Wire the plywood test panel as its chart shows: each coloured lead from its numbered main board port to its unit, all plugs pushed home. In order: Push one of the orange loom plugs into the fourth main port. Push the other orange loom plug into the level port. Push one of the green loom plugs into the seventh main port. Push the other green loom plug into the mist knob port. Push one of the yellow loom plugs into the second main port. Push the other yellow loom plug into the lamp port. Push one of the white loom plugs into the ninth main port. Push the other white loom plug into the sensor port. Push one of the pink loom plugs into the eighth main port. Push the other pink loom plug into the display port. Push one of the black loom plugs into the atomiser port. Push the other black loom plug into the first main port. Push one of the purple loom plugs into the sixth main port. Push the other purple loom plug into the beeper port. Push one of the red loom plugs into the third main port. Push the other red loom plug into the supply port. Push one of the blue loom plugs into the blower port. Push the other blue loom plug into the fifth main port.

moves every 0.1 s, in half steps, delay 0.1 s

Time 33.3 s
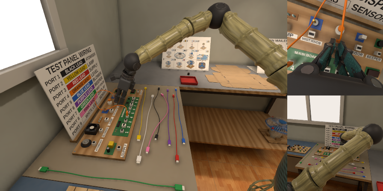C532 R469610418464593504513500599011e595510453

R501502498500500500507
hold
hold
R503494499
R508476497
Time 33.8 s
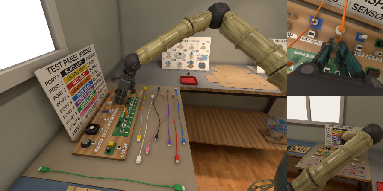C532 R469610418464593504513500599018e594510452

R515456497497502501500
R526438493493508501500e540486514
R533430493488514501500e551488520
R538442493484516501500
R540458489484516501500
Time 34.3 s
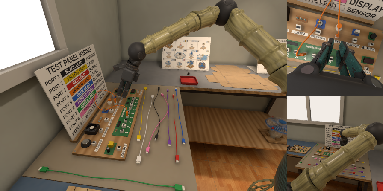C532 R476596417463593501520507598018e603507455

R541468490484516501500
R542470488484516501500
R545478483482518500500e547506523
R548486473482518500500e545510522
R547490471481518501500
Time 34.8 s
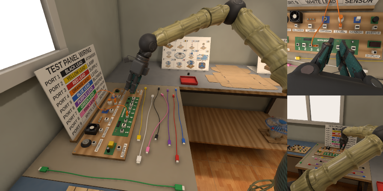C532 R488588413462592492535523591018e617506461

R546490468481518501500
R531492458482518500500
R515496447482518500500
R507500440482518500500e495496497
R508500443481518501500
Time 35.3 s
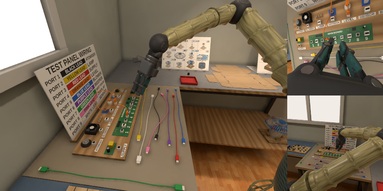C532 R496587402459590483550538578018e625506463

R503498443481518501500
R499498438481518501500
R494498434481518501500
R495500436481518501500e480484483
R493500440481518501500
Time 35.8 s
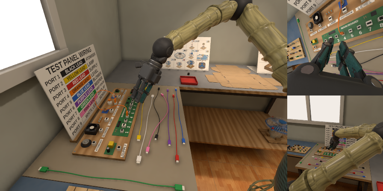C532 R496587385454585475562551561018e621501459

R493500440481518501500
R495498436480518503500
R495498436480518503500e478470468
R496500444483516502500e477470466
R495500445484516501500e477462458
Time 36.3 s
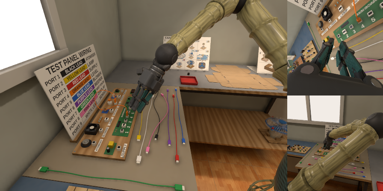C532 R495587368448580469569561539018e615493451

R495498445484516501500
R495498445483516502500
R493498449485516503500e479434416
R494498452486516501500e479424394
R497498455486514501500e484420381
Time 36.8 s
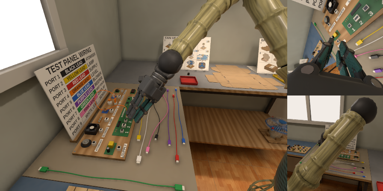C532 R493587354442574466573566518018e608479434

R500502457488510501500e483474450
R499502459489510499500e478546550
R495502470488512501500e475586600
R494500469489510503500e469612610
R496498464490508502500e465628608
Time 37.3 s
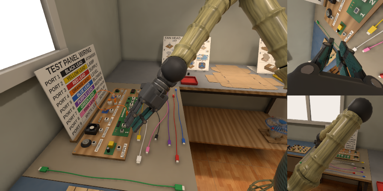C532 R493587343438570464574567503018e603479430

R497500471491508500500e466626591
R498500483493506501500e470618574
R500500482494506503500e471620564
R500500478492506503500e468622553
R499500481493506501500e467620541
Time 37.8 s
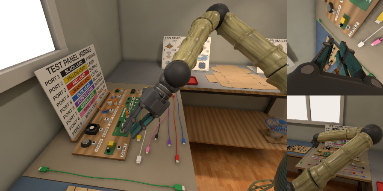C532 R492587336435567464573568494018e593511452

R496500482495504502500e468610531
R496500482495504502500e468608522
R496500478493504501500e466612514
R495502479493504501500e467610507
R496502482495506502500e468604501
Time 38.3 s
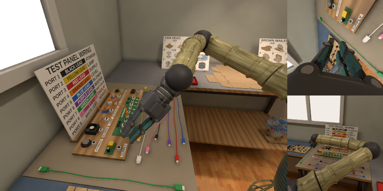C532 R491586332433565464573567486018e584541460

R498500478495506502500e468604497
R498502478495506502500e467608489
R497502476492506503500e466612482
R496502473492506503500e465616472
R496500473493506501500e464614465
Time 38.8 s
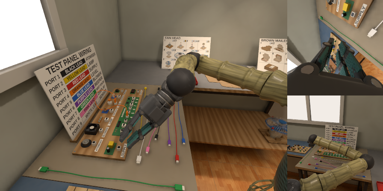C532 R491586327431562464571566477018e576570458

R497500471493506501500e464606456
R495502470492508503522e465604450
R488500467489510503500e463620433
R482502461487512502500e460636413
R475502457486514501500e460640395
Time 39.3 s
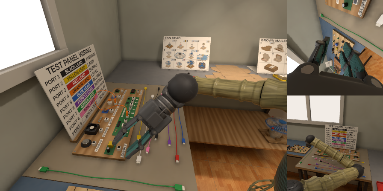C532 R488586320427559465569564466040e566600446

R495502504500500500500 B500500501
B500500501
R494504503
hold
hold
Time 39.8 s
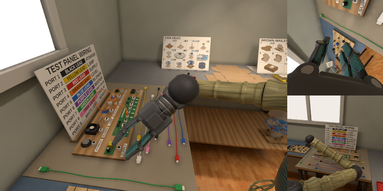C532 R489586320427559465568564466040e566605443

R495504504
hold
R496504500502498501500
R496500495504496502500
R497498489505494503500
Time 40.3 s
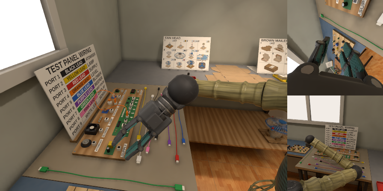C532 R489586320427559466568565467040e566605443

R494506503498500499500
hold
R494502503498502499500
hold
R494502503498502499500
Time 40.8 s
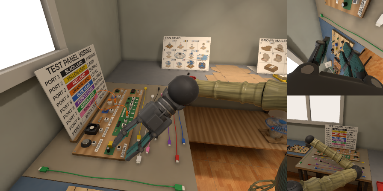C532 R489587320427560466569565468040e566605443

R494506503500500500500
hold
R492504503
R494506503
hold
R495504502
R494506503
hold
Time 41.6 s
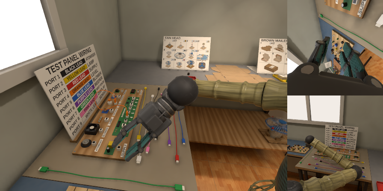C532 R489588320427560466569565468040e566605443

R493504505
R493506505
R494498506e500492500
R495482504e498478499
R494460503e496460498
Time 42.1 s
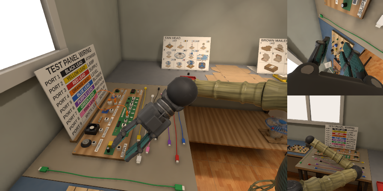C532 R488588321428560466569565468040e566605444

R498520499501500498500e508506502
R505538498e505532503
R500522504e499524502
hold
R498502499500500500500e498504499
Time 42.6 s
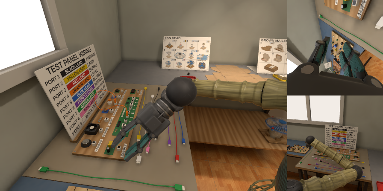C532 R488588321428560466569565469040e567604444

hold
hold
hold
hold
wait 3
R496518516521484507500
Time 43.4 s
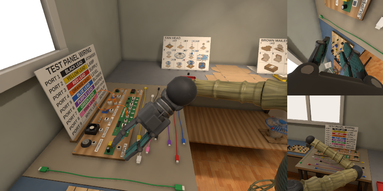C532 R488588321427560466569566469040e567604444

R495530531544466514500
R497518537555458520500e525456538
R501506523558454524500e520454531
R499492506558450526500e509450521
R497476496559450529500e496440507
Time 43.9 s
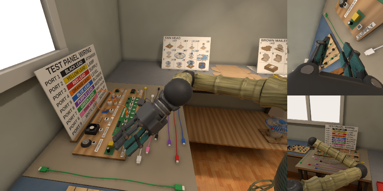C532 R487592328428562469557579523040e571596451

R499464481557450530500e488438501
R501458473553454528500e484440496
R500460475542462524500
R501468480531470519500
R502482488518484509500
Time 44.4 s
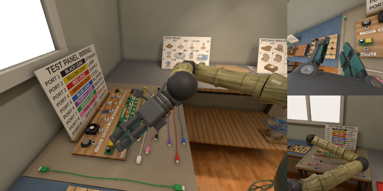C532 R487583323425558467517565575040e569581452

R501494494
hold
R500500500500500500500
hold
hold
R500498496502498501500
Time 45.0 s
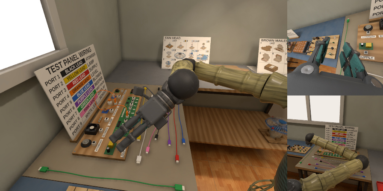C532 R487581321425558467512561579040e568577451

R500498491505496503500
R503496486507494504500
R504496480509490505500
R504496475511488506500
R505496473514488507500
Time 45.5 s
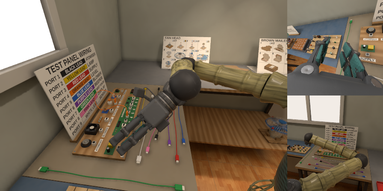C532 R488580318426557465505556583040e566575450

R505494469516484508500e483470484
R508492463519482510500e483462484
R509494462521482511500e480460478
R510494460523480512500e482458479
R511492458525476513500e482454475
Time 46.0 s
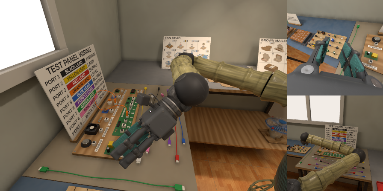C532 R489579308426556464486540591040e562567445

R512496456529476513500e480450474
R513494455531474514500e480442469
R514496453533472515500e481444467
R515498454534472518500e482442466
R514500456535472519500e484438462
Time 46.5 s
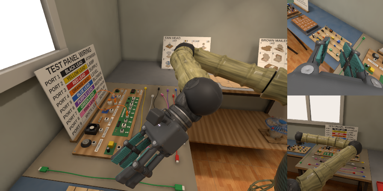C532 R493578296426556462460509591040e556553437

R514502456540470519500e487432461
R514502460542470520500e490426459
R515504463542470520500e494422456
R513506466544470519500e497422455
R511508470546470520500e501420451
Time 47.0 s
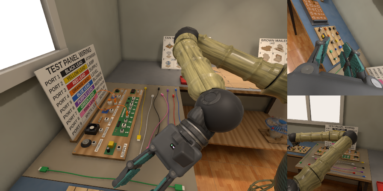C532 R497579285426556463439467572040e553534426

R511508474546470520500e506418451
R510508481548472521500e508418450
R507510488551472520500e512418447
R503512490551472520500e517418446
R500508496551472520500e523418444
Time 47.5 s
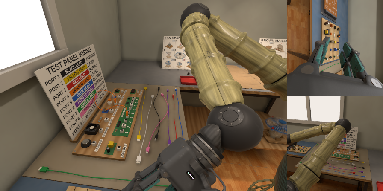C532 R499582279424557469435430529040e554512412

R499506502551474518500e525420443
R497506510551476518500e530422443
R493504514551478518500e533424443
R491502518551478515500e535428442
R491498522551480515500e540430442
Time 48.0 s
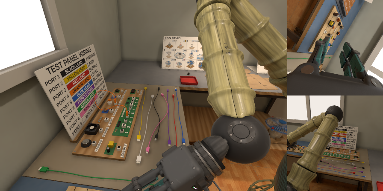C532 R498584281420555478449417477040e562491397

R488494527551482515500e542434441
R486492531549484514500e544438442
R485488533548484512500
R485486537548486512500
R484482539545488513500
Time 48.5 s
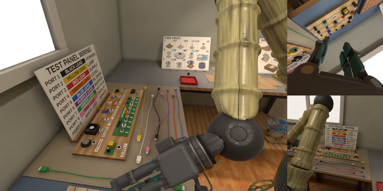C532 R494582290415552489468433433040e573474382

R485480537544490512500e547452446
R485478537543492509500e548454444
R487474538539492507500e547460450
R487474538537494508500
R489474537535496507500
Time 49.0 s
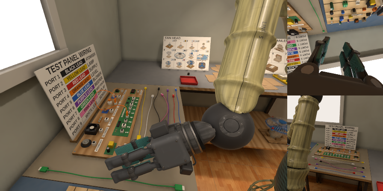C532 R490576300411545500481462409040e586462369

R489474533531496505500
R490474531528496506500
R491476529525498504500
R493478526522498505500
R495480522519498503500
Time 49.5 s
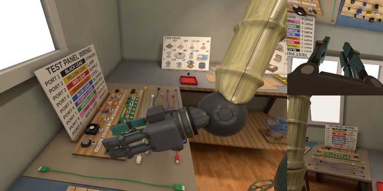C532 R487569309408539508486487402040e595456360

R497482519515500501500
R496484516512500502500
R497488510510500503500
R499494506506500501500
hold
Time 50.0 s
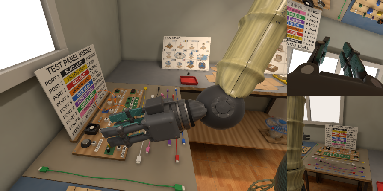C532 R486565314407536512487499401040e600453355

hold
R500500500
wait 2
R478508502500500500497
R454516505
R432526509
R417528511
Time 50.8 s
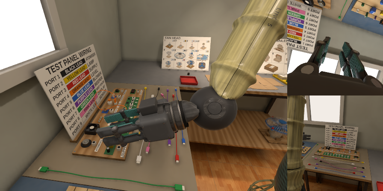C532 R481567314408536512487500401037e597455354

R401534511
R389540514e415556507
R382544514e412564508
R379544515e414568504
R379544515e418572502
